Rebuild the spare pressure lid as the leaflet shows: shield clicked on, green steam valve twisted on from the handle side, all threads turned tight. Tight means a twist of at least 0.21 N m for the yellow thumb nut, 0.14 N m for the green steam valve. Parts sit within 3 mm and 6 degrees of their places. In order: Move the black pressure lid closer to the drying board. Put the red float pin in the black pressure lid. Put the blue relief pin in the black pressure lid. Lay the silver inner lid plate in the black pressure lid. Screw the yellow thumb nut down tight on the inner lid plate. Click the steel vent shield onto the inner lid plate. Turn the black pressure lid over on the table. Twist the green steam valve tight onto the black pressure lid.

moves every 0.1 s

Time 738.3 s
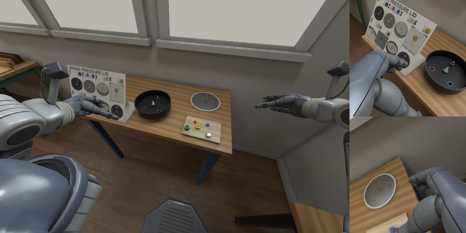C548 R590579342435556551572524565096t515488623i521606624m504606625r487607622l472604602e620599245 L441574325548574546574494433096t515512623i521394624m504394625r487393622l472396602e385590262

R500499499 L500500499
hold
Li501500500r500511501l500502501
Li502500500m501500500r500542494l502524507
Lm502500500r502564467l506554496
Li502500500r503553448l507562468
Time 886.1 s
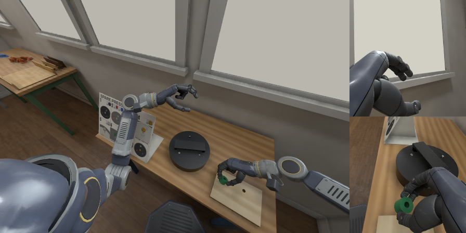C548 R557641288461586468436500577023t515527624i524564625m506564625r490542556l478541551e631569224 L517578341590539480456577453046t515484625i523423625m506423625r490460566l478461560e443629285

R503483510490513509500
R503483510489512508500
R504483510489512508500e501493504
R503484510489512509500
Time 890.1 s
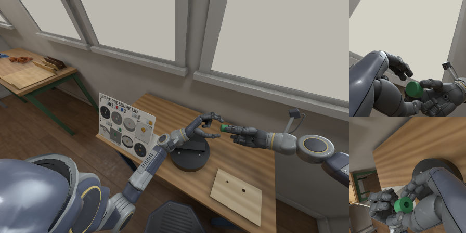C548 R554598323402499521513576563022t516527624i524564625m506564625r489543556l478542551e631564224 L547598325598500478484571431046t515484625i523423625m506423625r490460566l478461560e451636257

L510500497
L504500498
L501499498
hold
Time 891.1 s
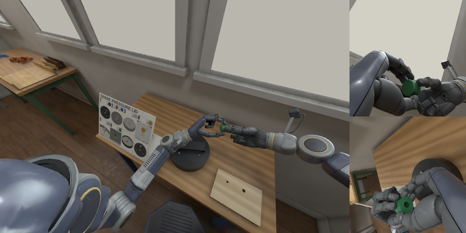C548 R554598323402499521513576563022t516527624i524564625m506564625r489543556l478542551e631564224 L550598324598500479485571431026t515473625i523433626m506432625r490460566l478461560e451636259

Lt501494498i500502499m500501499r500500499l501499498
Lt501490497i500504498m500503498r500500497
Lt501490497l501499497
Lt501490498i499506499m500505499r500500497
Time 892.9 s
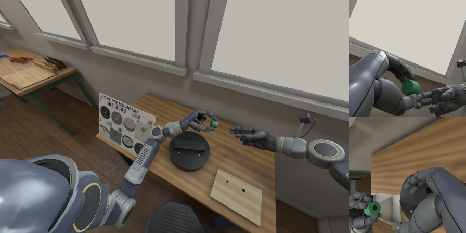C548 R566606322402513515520561577062t515508624i524586626m507585625r490541561l478539557e629573219 L540599331595518475469556423024t515471624i523433625m506433625r490458556l478458551e450636261

R496529505511494487500r500499505l500501503e498518508 L489507513492499517500
R493529505511494487500r500500502l501500502e498516510 L490509512493498518500
R491529505511495487500 L491510512494496518500
R490528506511495487500 L491510511495494517500
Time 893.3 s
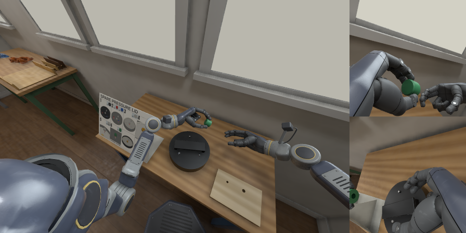C548 R564621325405530509522543588064t515507624i524586626m507586625r490540566l479539559e628582222 L536604337588539475460537416024t515472624i523433625m506433625r489458556l478458551e449635269

R488528506510494487500 L492511510495493517500
R487528506510495487500 L492511509496492516500
R486527506511495487500e498511514 L493511509497491516500
R485526506511494487500e498510515 L493511508497490516500
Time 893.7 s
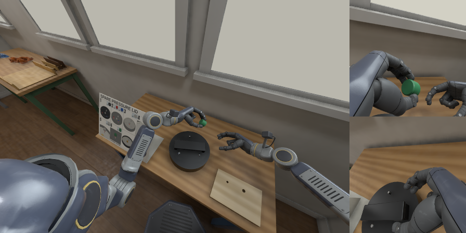C548 R559634328412546508520523595064t515507624i524586626m507586625r490540566l479539559e626588227 L533610342579559482463521410024t515472624i523433625m506433625r489458556l478458551e448634275

R484526506511494486500e497510516 L494512508497489515500
R482525505510495487500e497509516 L494512507498488514500
R481523504510495488500 L495512506498487514500
R485516503508496491500 L495512506498486513500
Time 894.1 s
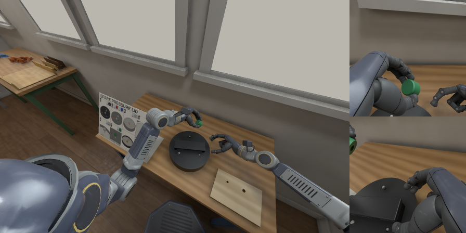C548 R552646330421561509514504599064t515507624i524586626m507586625r490540566l479539559e624593234 L530616346567574492477510403024t515472624i523433625m506433625r489458556l478458551e449632279

R492507501504499495500 L496512506498486513500
L496511505498486512500
R500499499500500500500 L496511504498485511500e505494514
L497512504498485511500
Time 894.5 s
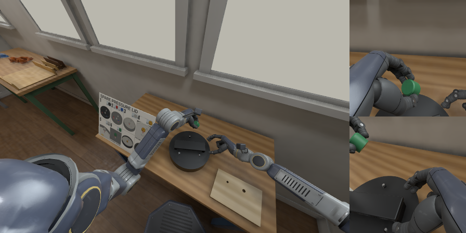C549 R550648331424564510513500599064t515507624i524586626m507586625r490540566l479539559e625592236 L528621348555584501495504400024t515472624i523433625m506433625r489458556l478458551e452630284

L497512504497485511500
R499499499 L497512503497484510500
L497511503497484509500
L498511503497484509500
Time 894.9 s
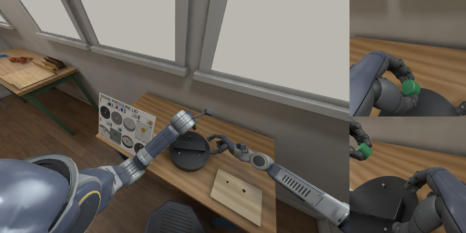C548 R550648331424564510513500599064t515507624i524586626m507586625r490540566l479539559e624593236 L526628351538592509522501402024t515472624i523433625m506433625r489458556l478458551e456628290

L498511503497484509500
L498511502496484509500
L498511502496484508500
L499511501496483507500
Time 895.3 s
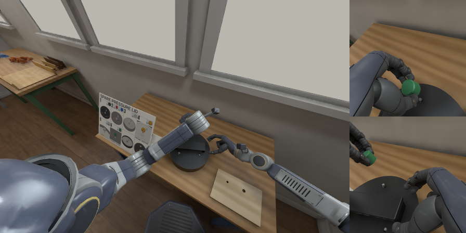C548 R550648331424564510513500599064t515507624i524586626m507586625r490540566l479539559e624593236 L525633352523597511545500411024t515472624i523433625m506433625r489458556l478458551e464624295

L499511501496483507500
L499510501496483507500
L499510501495483506500
L499510500495484505500
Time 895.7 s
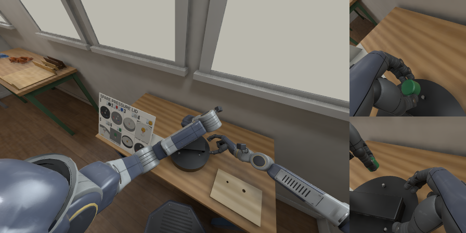C548 R550648331424564510513500599064t515507624i524586626m507586625r490540566l479539559e624593236 L525638353510599509567500426024t515472624i523433625m506433625r489458556l478458551e473619299

L499509499496485504500
L500507500496486504500e526494492
L500509500495485504500e535497480
L500512497495485504500e534495480
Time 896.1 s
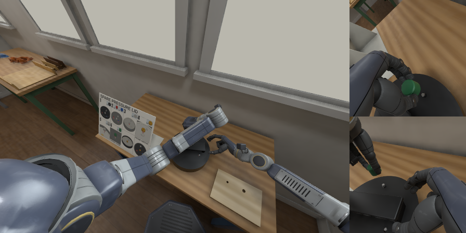C549 R550648331424564510513500599064t515507624i524586626m507586625r490540566l479539559e624593236 L525643353502600503583500444024t515472624i523433625m506433625r489458556l478458551e484616295

L500508497497491502500e520495489
L499502498499497501500
hold
hold
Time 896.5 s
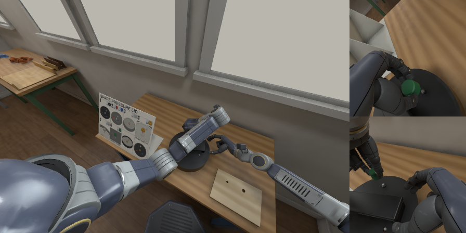C548 R550648331424564510513500599064t515507624i524586626m507586625r490540566l479539559e624593236 L525645352500600500587500451024t515472624i523433625m506433625r489458556l478458551e489615293

hold
hold
hold
L500499500
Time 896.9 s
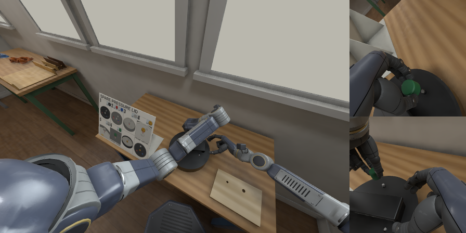C548 R550648331424564510513500599064t515507624i524586626m507586625r490540566l479539559e624593236 L525645352500600500587500451024t515472624i523433625m506433625r489458556l478458551e489615293

hold
hold
hold
R495503502500498500500 L497504499
R491507505500496499500 L496510499500500499500t500491498m500505498r500499500
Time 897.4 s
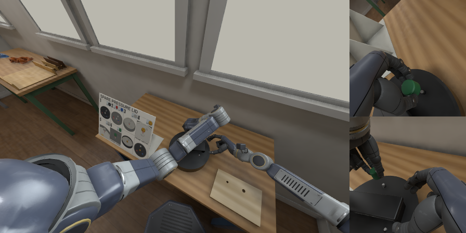C548 R550649331424564509512500599064t515507624i524586626m507586625r490540566l479539559e623594236 L525646353500600500587500451024t515472624i523433625m506433625r489458556l478458551e489615293

R488508504 L497514500
R488508502 L498515500
R490507500 L498513499
R491506499500500500500 L499510499
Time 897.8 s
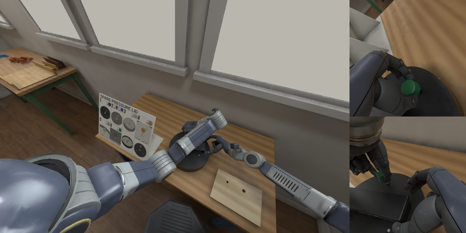C549 R545653332424565507509500600064t515507624i524586626m507586625r490540566l479539559e622596240 L524652353500600500587499451024t514472624i523434625m506433625r490457556l478458551e488617291

R492505500 L499508499
R494503500 L499507499
R496502499e501498506 L499508499
R497501499e501498504 L498509499
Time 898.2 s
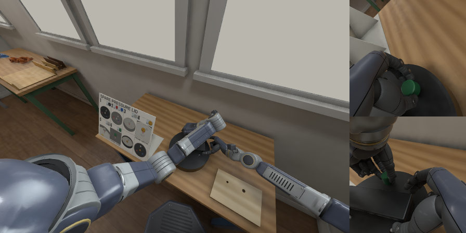C548 R543654333424564507509500600064t515507624i524586626m507586625r490540566l479539559e622596243 L525656353500600500587499451024t514472624i523434625m506433625r490457556l478458551e488618291

L498506499
hold
hold
hold
Rt500504500i500496500m500496500 Lt502487497i499507498m500506498
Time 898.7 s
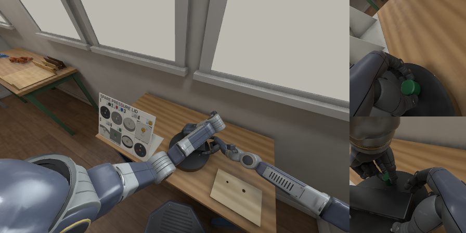C548 R543654333424564507509500600064t515507624i524586626m507586625r490540566l479539559e622596243 L525657353501600500587499451023t514472624i523434625m506433625r490457556l478458551e488618291

Rt500512500i500489500m500488500 Lt503476492i499512496m499511496r500501501l501501501
Rt500512500i500488500m500488500 Lt504467486i498517494m499516493
Rt500506500i500490500m500490500 Lt504467486
R499499500t500508499i499498499m500500499r500500499 Lt504466485i497518494m499516493r500499499
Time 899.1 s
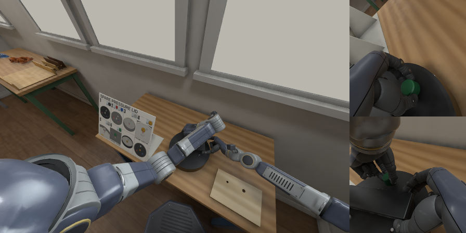C548 R543654333424564507509500600050t515513625i524578626m507576626r490540566l479539559e622596243 L525657353500600500587499451021t515471624i524435625m506434624r490458557l478459552e488618291

Rt501523496i499492498m499494497r500500497l500500498 Ll500499499
Rt503537490i498486497m499488495
Rt503537490i498484497r500500497l501500497
Rt503538489i498479496m500484496r500500497l501501497 L498500499500501500500
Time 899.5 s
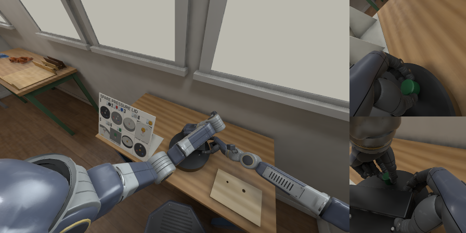C548 R543655332424564507509501600046t515516624i524579625m505575624r490540563l479539557e622596243 L525657353500600500587500451021t515470624i523434625m505434624r490457556l478458551e488618291

Ri498478496 L498500498500506500500
Rr500500497l500500498 L499500498500513500500
Rr500500497l500500498 L499500499500526499500
L499500499500537499500
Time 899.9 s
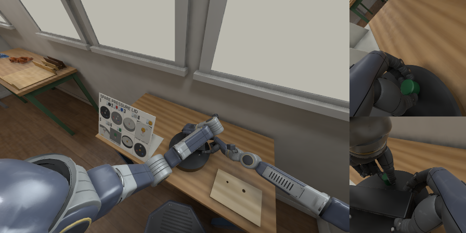C549 R543655332424564507509501600046t515515624i524578625m505574625r490540560l479540555e622596243 L524657353500600500579500439020t515470624i523434625m505434624r490457556l478458551e482622288

Rr500501497l500501498 L498500499500542500500
L499500499500544500500
L499500499500544500500
Rr499501499l500501499 L499500500500544499500
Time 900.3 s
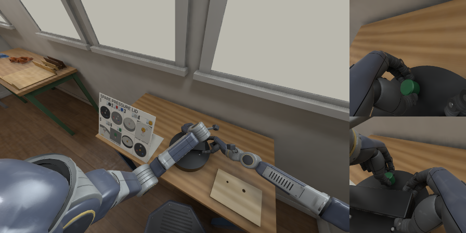C548 R543655333424564507509501600046t515516624i524578626m505574625r490541557l479540552e622596243 L525657353500600500526500404021t515470624i523434625m505434624r490457556l478458551e469630281

L499499500500543499500
L499499500500543500500
Rr500501499l500501499 L500499499500544500500t502467486
L500499499500542500500
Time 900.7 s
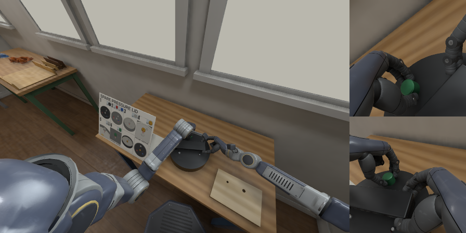C548 R543655333424564507509501600046t515516624i524578626m505574625r490542557l478541552e622596243 L525658353500600499462499408020t516470624i523434625m504435624r490457556l478458551e461633277

L500499499500535499500
L500498499500526499500
L500498498500515500500t497468486m502514494
Lt494468486i498519493
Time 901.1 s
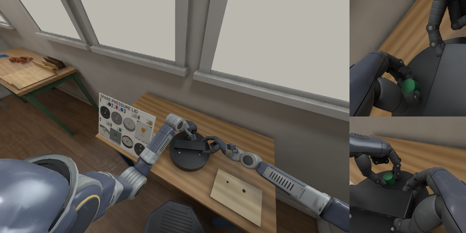C549 R543655332424564507510501600046t515515624i524578626m505574625r490542556l478542551e622596242 L524658353500600500424500435019t522469624i523434625m504437624r490457556l478458551e459632280

Lt492468486
Lt490468485
Rt501530493i498484497m501490497r500501500 Lt496476491i498515495m501510496
Rt500510499i499495499m500497499r500501500 L500498497499500500500t497492498i499505499m501504499
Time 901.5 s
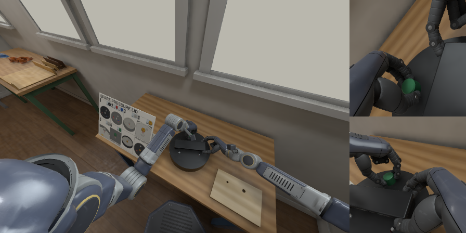C549 R543655332424564507510501600046t515515625i523578625m505574625r490543556l478542551e622596242 L524658353500600500424500435019t523469624i524434625m504436624r490457556l478458551e458632280

Rt500499500i500501500m500501500r500499500 L500498497499499500500t500501500i500499500m500499500
Rt500498500i500502500m500502500r500499500 L500499497499498500500t500502500i500498500m500498500
R499498499t500498500i500504500m500504500 L500497497499498500500t500503500i500497500m500497500
R506492498t500497500i500505500m500505500 L500489497t500504500i500496500m500496500
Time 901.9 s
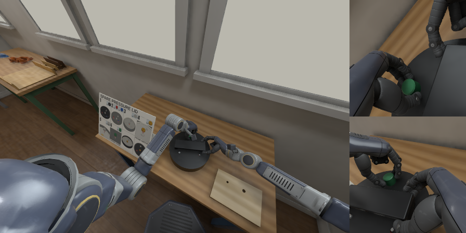C549 R544654332424564507509500600053t515511625i523581625m505577625r490542556l478542551e622596242 L525657353500600499426500433026t523472624i524430625m504433625r490457556l478458551e459632279

R515484497t500491499i500510500m501513500r500500503l500498504 L499480497500500500500t496508500i500494500m501492500r500502504l501502502
R521475496t500492499i500506500m501512500r500499503l500499503 L493474493501501496500t494507500i500496500m502492500r500501503l500501503
R523467496t500496500m501508500r500499507l501498506 L486472488502502491500i500499500m502496501r500502507l501502506
R523460496t500501500m501501500l500500503e510478486 L477474480503503488500t496501500m501500501r500500504l500501503
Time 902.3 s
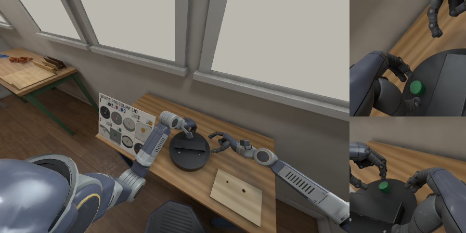C549 R552644332424564507510500600070t515504624i523588625m506589625r490541560l478541554e624593235 L522647350507600501425506434038t518479624i524426625m506425625r490458560l478459554e457633278

R522457497l500500503e510476487 L470475474504503486500r500501503l501502504
R519460497t500502500r500499503l500500502e507480489 L466477471504503485500t498500500r500500502l501501503
R516468497r500500502e505485490 L465480469504504485500r500500502
R509481498r500500502e502493495 L465482469504504485500r500500502l500500502
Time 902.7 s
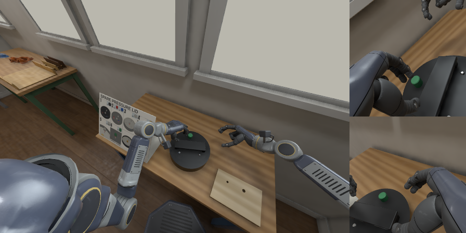C548 R562626331424565507510500600066t515506624i523588625m507587625r490540565l478540558e628583230 L508636336532594508426530440037t515479624i524427625m506427626r490459564l479461558e453636259

Rl501500501 L466484469504504485500r500500502
Rr500500501 L470488473503504487500
L475491478503503490500r500501501
Rl500499501 L485495488501501494500
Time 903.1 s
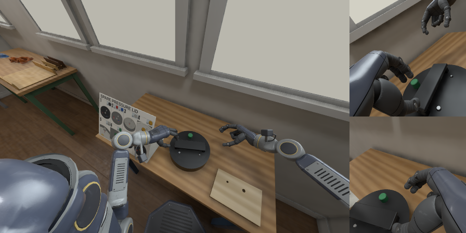C548 R562626331424564507509500600066t515506624i523588625m507587625r490540566l479540559e628583230 L498630326547587512429546446037t515479624i524427625m506427626r490459566l478461559e455635242

L495499496
hold
hold
hold
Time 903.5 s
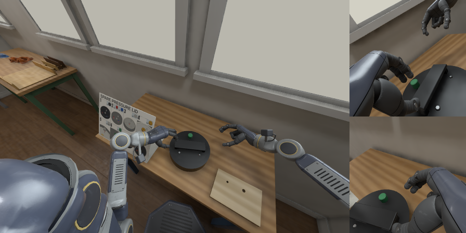C548 R562626331424564507509500600066t515506624i523588625m507587625r490540566l478539560e628583230 L497630326549587511430546445037t515479624i524427625m506427626r490460566l479461559e455635241

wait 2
L498500498
hold
L499500499
hold
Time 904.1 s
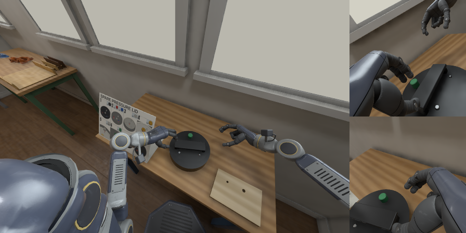C548 R562626331424564507509500600066t515506624i523588625m507587625r490540566l478539560e628583230 L497630325549587511430546445037t515479624i524427625m506427626r490460566l479461559e455635241

hold
hold
hold
hold
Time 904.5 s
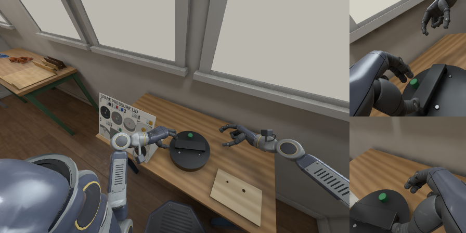C548 R562626331424564507509500600066t515506624i523588625m507587625r490540566l478539560e628583230 L497630325549587511430546445037t515479624i524427625m506427626r490460566l479461559e455635241

hold
hold
hold
hold
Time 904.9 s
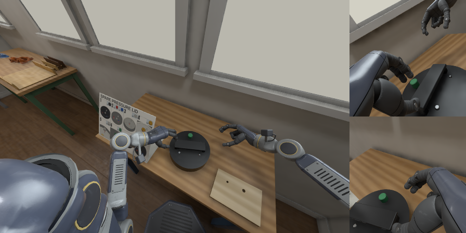C548 R562626331424564507509500600066t515506624i523588625m507587625r490540566l478539560e628583230 L497630325549587511430546445037t515479624i524427625m506427626r490460566l479461559e455635241

done
